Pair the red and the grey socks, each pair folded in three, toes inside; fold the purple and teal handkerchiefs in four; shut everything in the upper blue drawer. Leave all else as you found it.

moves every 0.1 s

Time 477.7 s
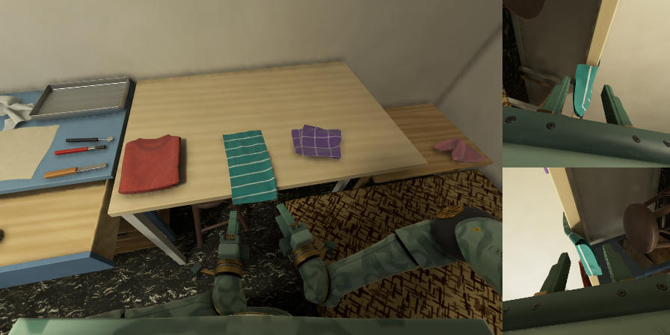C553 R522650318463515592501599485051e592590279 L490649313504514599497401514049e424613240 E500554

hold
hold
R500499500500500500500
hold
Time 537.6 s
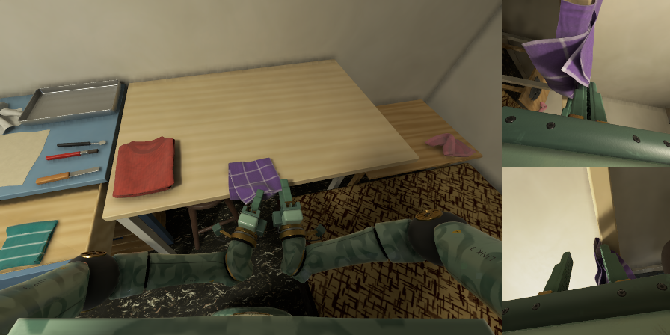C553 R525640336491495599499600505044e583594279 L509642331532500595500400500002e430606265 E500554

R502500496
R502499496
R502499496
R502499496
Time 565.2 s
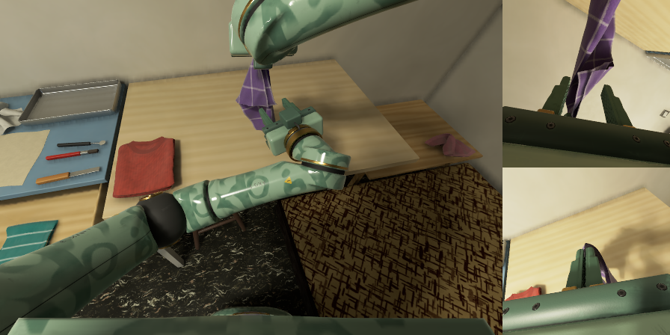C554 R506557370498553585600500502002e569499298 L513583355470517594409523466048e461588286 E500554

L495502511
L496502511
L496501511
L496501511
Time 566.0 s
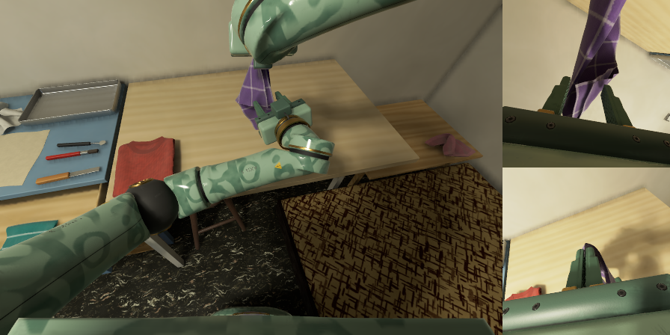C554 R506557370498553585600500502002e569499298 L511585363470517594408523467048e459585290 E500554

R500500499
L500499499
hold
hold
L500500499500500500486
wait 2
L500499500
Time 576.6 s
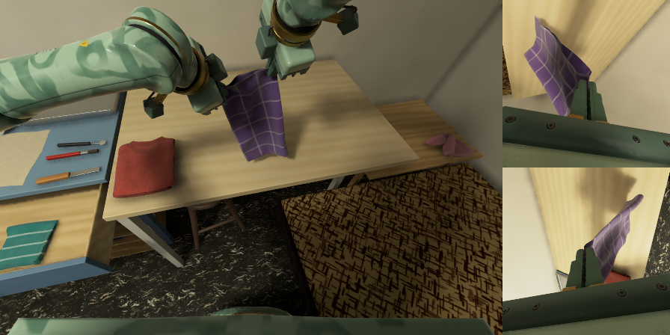C553 R512561355486583554531556423002e583499295 L486570352526570566462444574002e403545299 E500554

R499503493495507510500 L495492497494511510500
R499504494495507509500 L495492497495510510500
R499504494496507508500e504499498 L495492497495510510500
R498503495496507508500 L496493497495509509500
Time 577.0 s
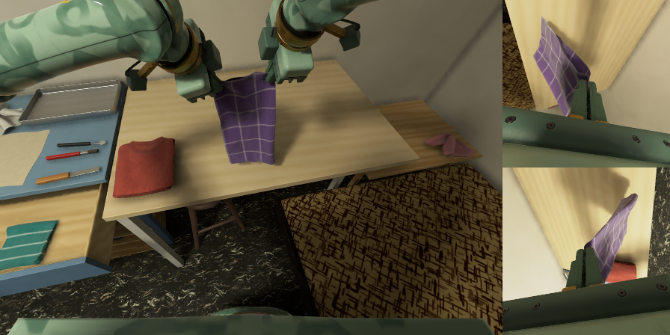C554 R511563353481584550515553417002e585500295 L484567351525579556483447583002e402539299 E500554

R498502495496507508500 L497493497496508508500
R499503495497506507500 L497494498496508508500
R499503496498505506500 L498495498497507507500
R499501497 L499496499498504504500
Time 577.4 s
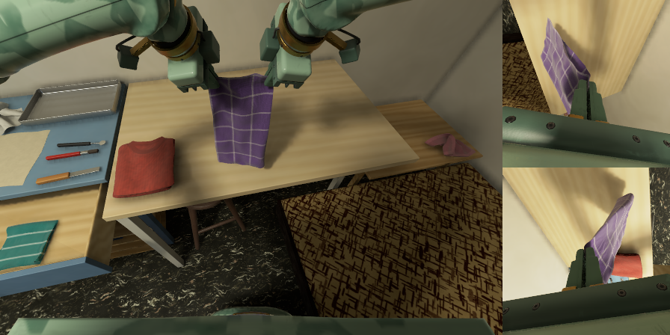C553 R511564351477584549502550414002e587501295 L483565350522584550498450586002e404534300 E500554

R499500498499501501500
hold
hold
hold
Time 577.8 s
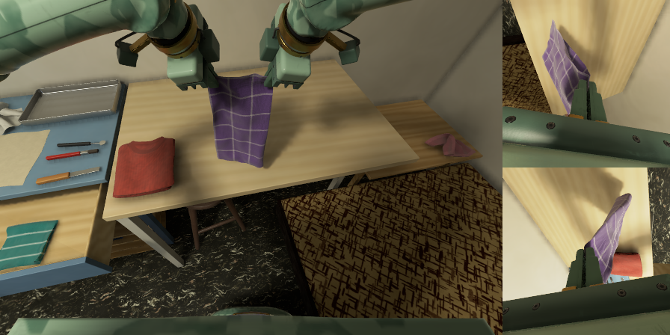C553 R510564351476584548502550413002e587501295 L483565351521585549498450587002e404534300 E500554

hold
hold
hold
hold
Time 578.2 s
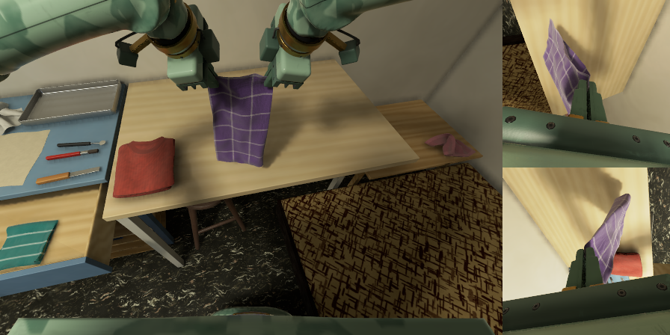C553 R510564351476584548502550413002e587501295 L483565351521585549498450587002e404534300 E500554

hold
hold
hold
hold
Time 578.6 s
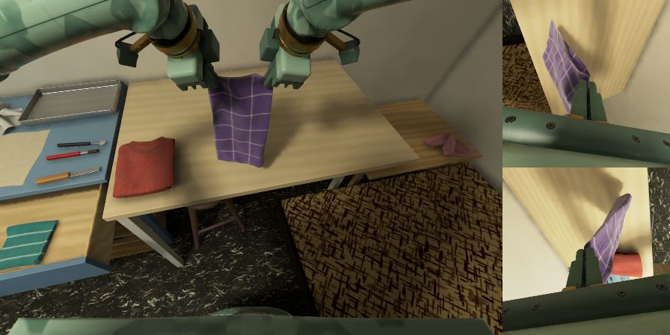C553 R510564351477584548502550413002e587501295 L483565351521585549498450587002e404534300 E500554

hold
hold
hold
hold
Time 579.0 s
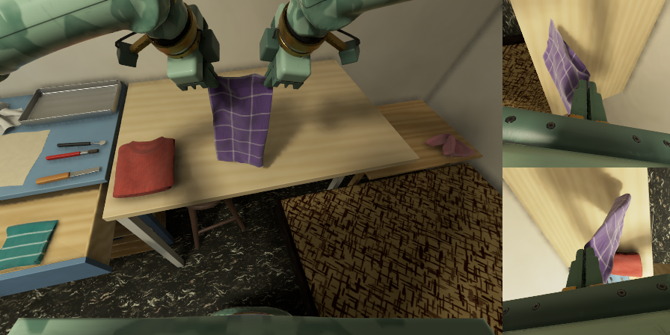C553 R510564351477584548502550413002e587501295 L483565351521585549498450587002e404534300 E500554

hold
hold
R502501490499500499500 L501501490499500499500
R504502480497501499500 L503502480497501499500
R504502476496502499500 L504502476496502499500
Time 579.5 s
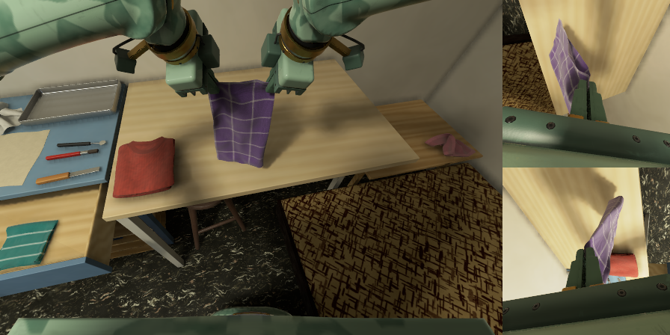C553 R511565345478586546501548412002e588500294 L483565345523585547498452588002e403534299 E500554

R504502476496502499500 L504503477496502499500
R504504477496501498500 L503504478496501499500
R504504478496501498500 L503503478496501499500
R504503477496501499500 L504502477496501499500
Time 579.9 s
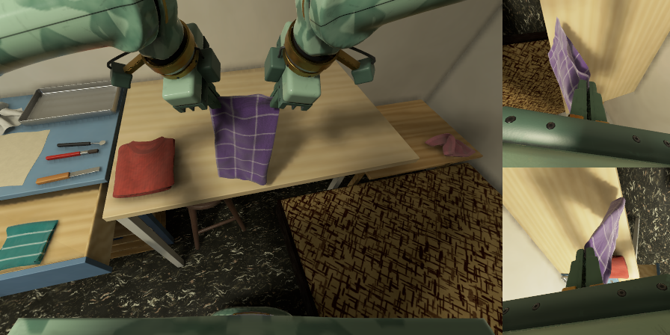C553 R513567335480589542501543410002e589497291 L485567335525587542499457590002e402533298 E500554

R504503476496501499500 L504503477496501499500
R504503477496501498500 L504503477496502499500
R504503479496501498500 L503503480496502499500
R502501486497501499500 L502502487
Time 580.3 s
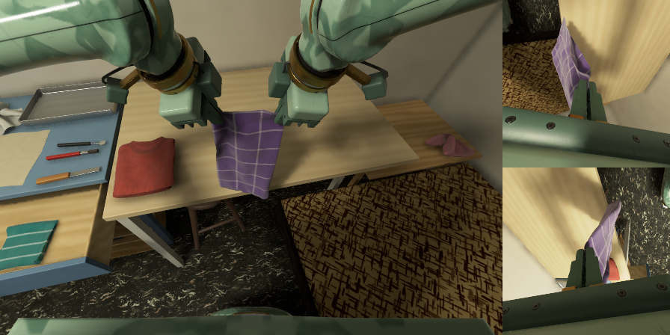C553 R515568326483591537500538408002e590495289 L486568327527589536501462593002e401532298 E500554

L501500495499500499500
hold
hold
hold
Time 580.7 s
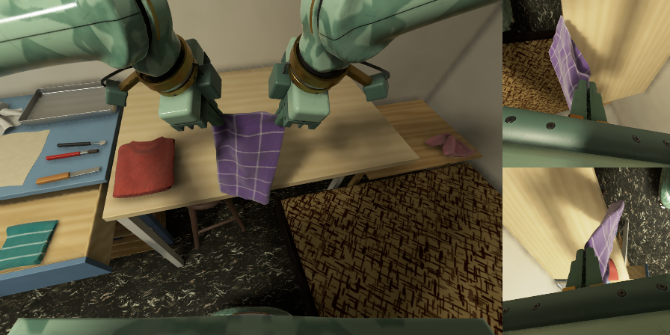C554 R515568326483591537500537407002e590494289 L486568326528589536500462593002e401532298 E500554

hold
B499504501
B499509502
L498500499 B499514503
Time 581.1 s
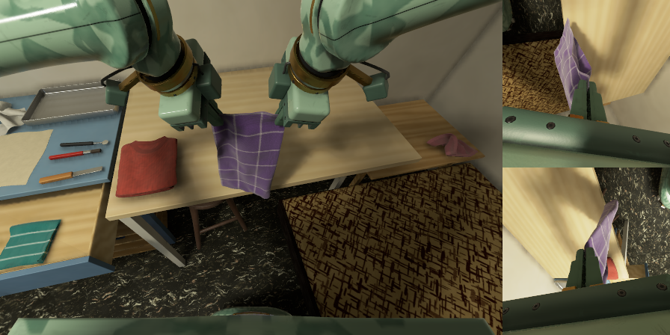C553 R515568326483591537500537407002e591494289 L486568326528589536500462593002e401532298 E500554

B498519504
B497524505
B497529506
B497534507
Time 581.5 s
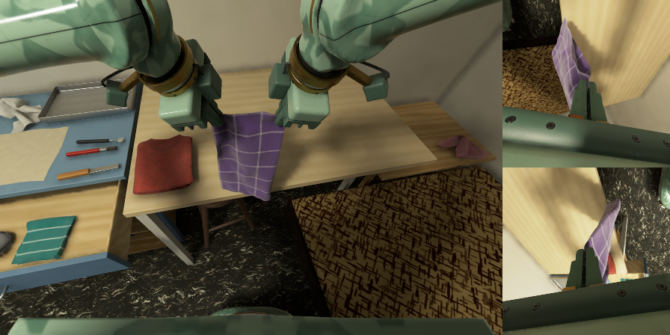C553 R515568326483591537500537407002e592494289 L486568326528589536500462593002e402532298 E500554

B496538508
B496542508
B496545509
B495548510
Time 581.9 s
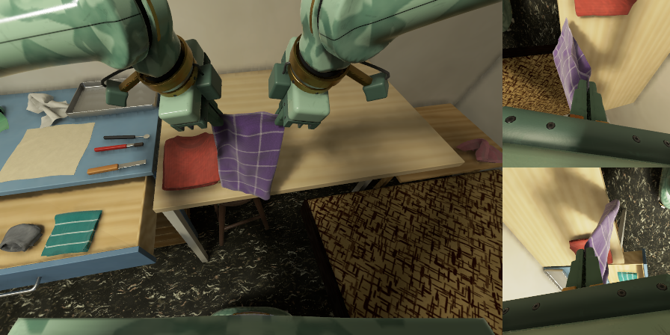C553 R515568326483591537500537407002e593494289 L486568326528589536500462593002e403532298 E500554

B494550511
B494553511
B494555511
B494556512
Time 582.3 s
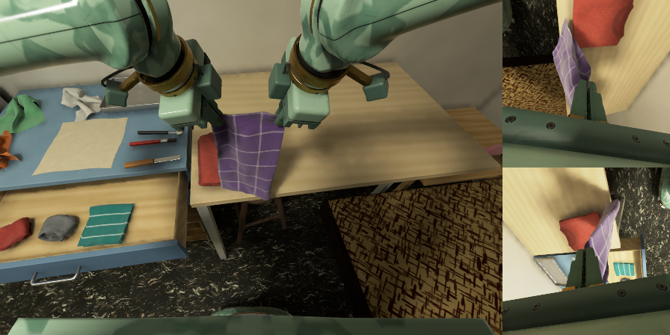C553 R515568326483591537500537407002e594494289 L486568326528589536500462593002e404532298 E500554

B494557512
B494557511
B494557512
B494557512
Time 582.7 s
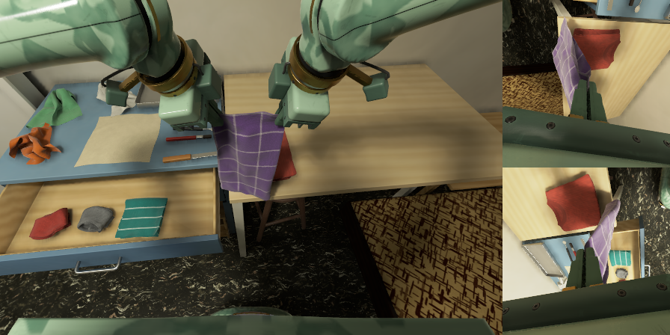C553 R515568326483591537500537407002e594494289 L486568326528589536500462593002e404532298 E500554

B494555511
B494554511
B495551511
B495549510
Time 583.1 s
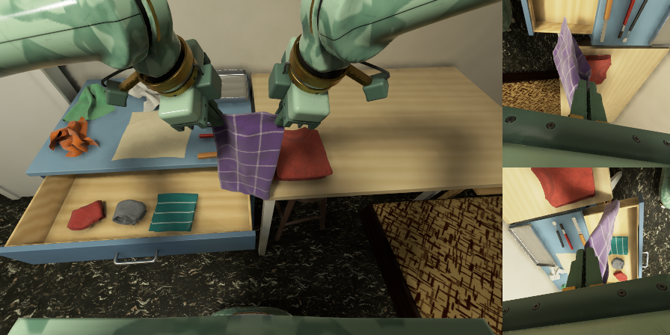C553 R515568326483591537500537407002e594494289 L486568326528589536500462593002e404532298 E500554

B495546509
B496542509
B496538508
B496534507
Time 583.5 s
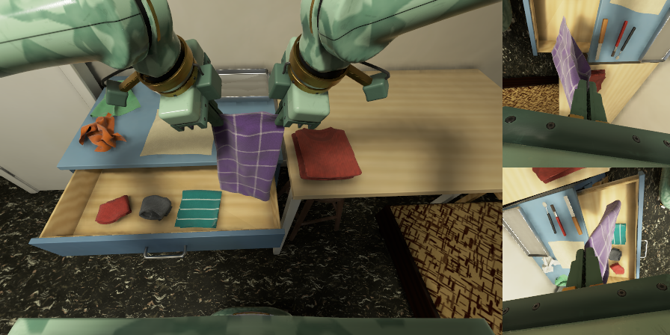C554 R515568326483591537500537407002e593494289 L486568326528589536500462593002e403532298 E500554

B497530506
B498526505
B498521505
B498515504
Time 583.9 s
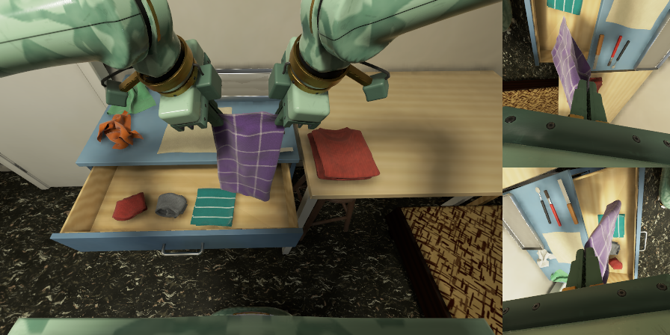C554 R515568326483591537500537407002e592494289 L487568326528589536500462593002e402532298 E500554

B499510502
B500505501
hold
hold
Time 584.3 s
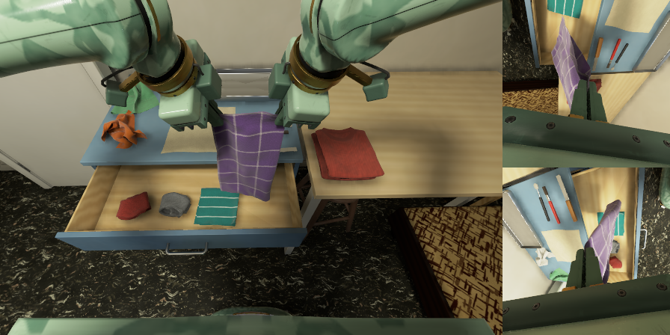C554 R515568326483591537500537407002e590494289 L486568326528589536500462593002e401532298 E500554

hold
hold
hold
hold
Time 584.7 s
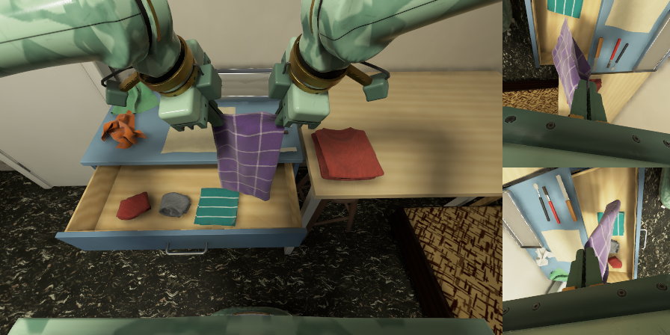C553 R515568326483591537500537407002e590494289 L486568326528589536500462593002e401532298 E500554

hold
hold
hold
hold
hold
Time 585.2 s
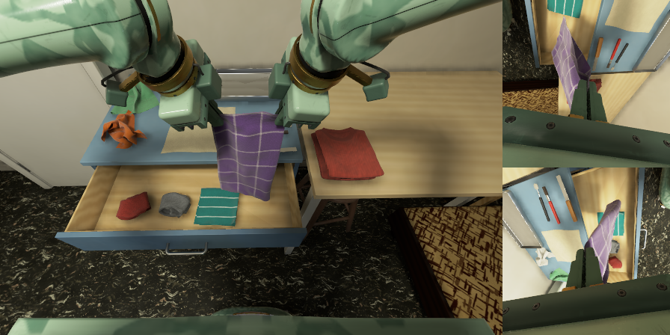C553 R515568326483591537500537407002e590494289 L486568326528589536500462593002e401532298 E500554

hold
hold
R503512498499500500500 L502511498499500500500
R506524498498501500500 L505523497498501500500
R507528498498501500500 L506528497497501500500
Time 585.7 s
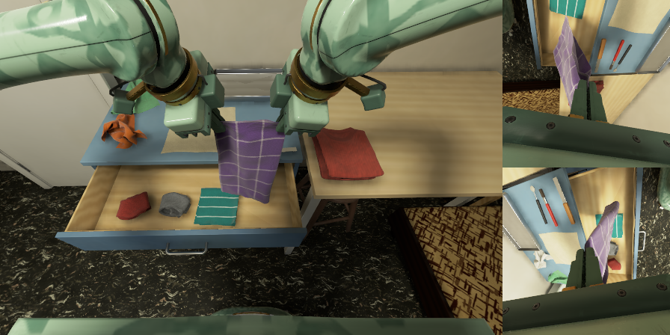C553 R516573326483592535499536407002e591497291 L487573326528590535501464593002e401535298 E500554

R507527497498500499500 L506527497497500499500
R506526497497500499500 L506527497497499499500
R506527497497500499500 L506526497
R507527497498500499500 L506527497498500500500
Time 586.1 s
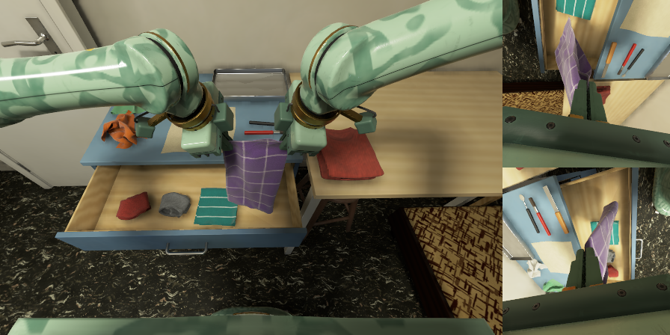C553 R519586325484594532499532405002e592504294 L490586325528591531500468595002e403543299 E500554

R507527497498500500500 L506527496497500500500
R506527497497500500500 L506527496497500499500
R506527497497499499500 L506527497498500499500
R506527498498499499500 L506527497498500500500
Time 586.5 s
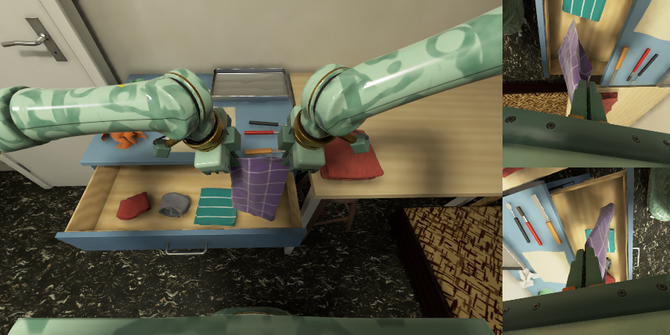C553 R521598323485595528500528404002e592511297 L493598324529592527500472596002e405551299 E500554

R506527498498500499500 L506527496497500500500
R507527497497500499500 L506527497497499499500
R506525497 L505524497
R504515498499500500500 L503515498499500500500
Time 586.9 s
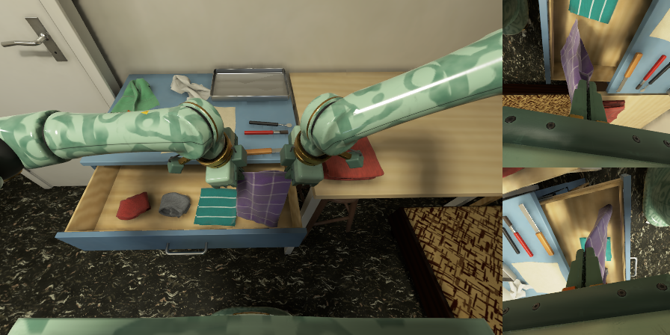C554 R524610323486596524501525403002e593519300 L495610322529593524499475597002e408558298 E500554

hold
hold
hold
hold
